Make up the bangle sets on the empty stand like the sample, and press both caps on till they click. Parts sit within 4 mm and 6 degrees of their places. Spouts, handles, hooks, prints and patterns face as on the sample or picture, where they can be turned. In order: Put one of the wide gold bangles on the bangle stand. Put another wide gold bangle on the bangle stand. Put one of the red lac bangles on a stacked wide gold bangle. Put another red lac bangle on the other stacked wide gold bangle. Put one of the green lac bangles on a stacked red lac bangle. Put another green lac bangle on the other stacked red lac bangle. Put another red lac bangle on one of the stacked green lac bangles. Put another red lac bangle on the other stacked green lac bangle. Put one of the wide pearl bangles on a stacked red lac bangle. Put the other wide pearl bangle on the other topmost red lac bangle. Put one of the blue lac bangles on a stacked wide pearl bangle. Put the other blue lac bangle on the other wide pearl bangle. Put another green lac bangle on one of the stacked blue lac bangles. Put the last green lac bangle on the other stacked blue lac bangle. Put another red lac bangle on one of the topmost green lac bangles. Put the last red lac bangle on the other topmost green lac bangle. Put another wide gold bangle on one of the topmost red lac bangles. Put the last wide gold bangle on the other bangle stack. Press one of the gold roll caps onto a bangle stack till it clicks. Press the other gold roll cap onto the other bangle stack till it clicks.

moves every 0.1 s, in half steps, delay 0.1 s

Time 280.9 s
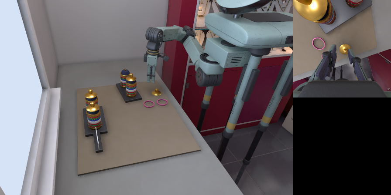C534 R514644511499600500514500599033e570603580

R526540507
R511520502
hold
hold
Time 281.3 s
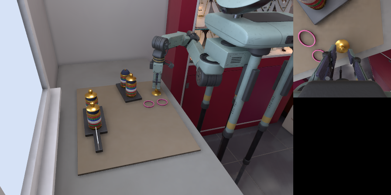C534 R521654513499600500514500599033e576610583

hold
R500528502
R500554502
R500544500
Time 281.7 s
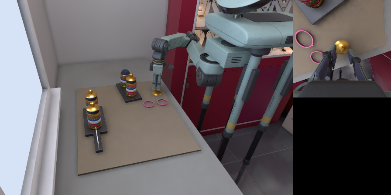C534 R521657513500600500514500599033e576612583

R500522500500500500474e504502501
R502508500e504496499
R500506500
hold
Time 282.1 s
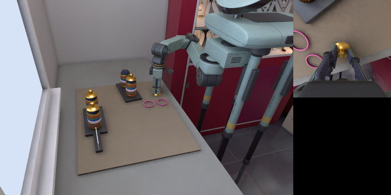C534 R522663513500600500514500599026e577614583

hold
R500502500
hold
hold
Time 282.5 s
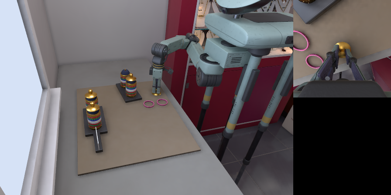C534 R521663513500600500514500599018e577614583

hold
R496474501
R486444503
R465432510e481460490
R444430514e482432482
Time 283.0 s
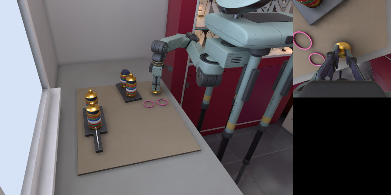C534 R520657513500600500514500599017e576611583

R430430517e474430477
R430434517e465456479
R428436518e459470480
R428438518e454472477
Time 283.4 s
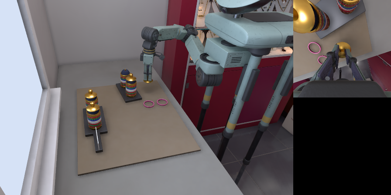C534 R506642517500600500514500599017e570599578

R427442520e454474475
R421450521e451476474
R415468523
R413486521
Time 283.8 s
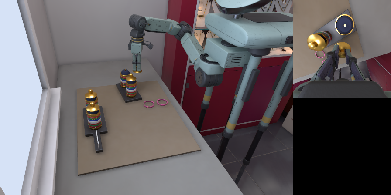C534 R490629521501600500514500599017e559594573

R432504517
R457512511
R481510506
hold
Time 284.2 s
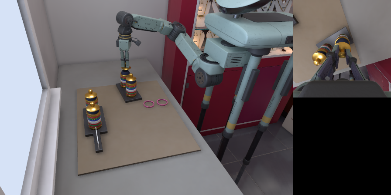C534 R475628525501600500514500599017e549594569

hold
hold
R500504500
R500510500
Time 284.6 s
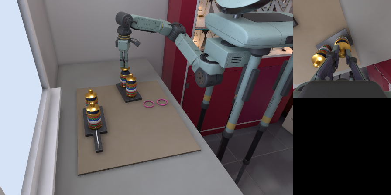C534 R474629525500600500514500599017e549594569

R500512500
R502512500
R502512500
R500512500
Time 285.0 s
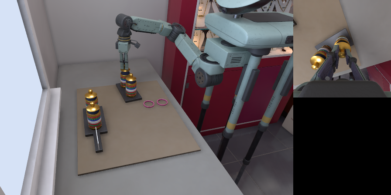C534 R474632525500600500514500599017e549595569

hold
hold
R500512500
R500520500
R500526500
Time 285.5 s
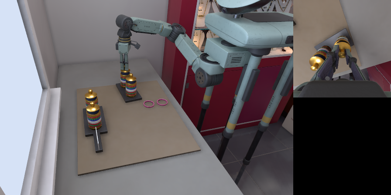C534 R474632525499600500514500599017e549596570

R498534500
hold
R500532500
hold
hold
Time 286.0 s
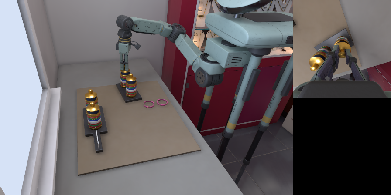C534 R474633525499600500514500599017e549596570

R500520500
R500508500
R500502500
R500496500
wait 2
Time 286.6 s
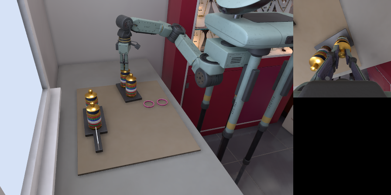C534 R474633525499600500514500599017e549596570

R500498500500500500516
hold
hold
hold
R500502500
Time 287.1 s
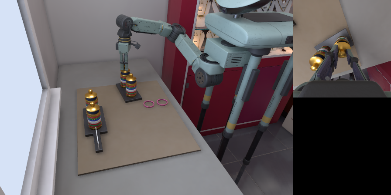C534 R474632525499600500514500599028e549596570

hold
hold
hold
R500472500500500500517
R503442497500500500536
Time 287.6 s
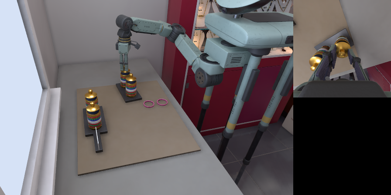C534 R474633525499600500514500599033e549596570

R524432476
R545440455500500500540
R564454439500500498539e505488497
R571470431500500498500e500500500
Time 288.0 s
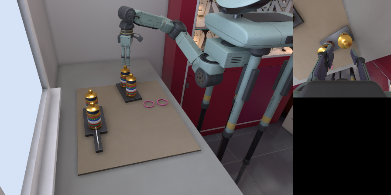C534 R479620520499600500514500599054e550590567

R564486437e496506501
R552494450
R530498471
R510500490
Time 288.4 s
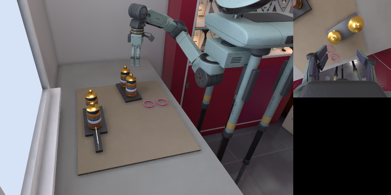C534 R493615507499600500514500599085e551590567

hold
hold
hold
hold
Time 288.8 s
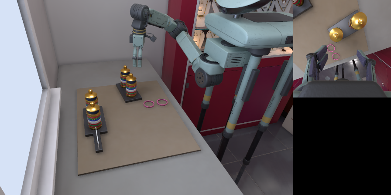C534 R494615506500600500514500599085e551589567

hold
hold
hold
hold
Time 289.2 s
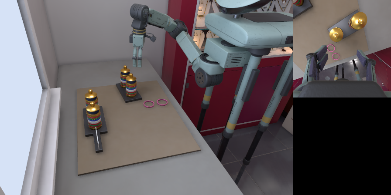C534 R494615506500600500514500599085e551589567

hold
hold
hold
hold
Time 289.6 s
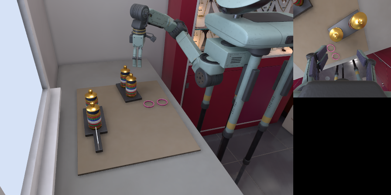C534 R494615506500600500514500599085e551589567

done
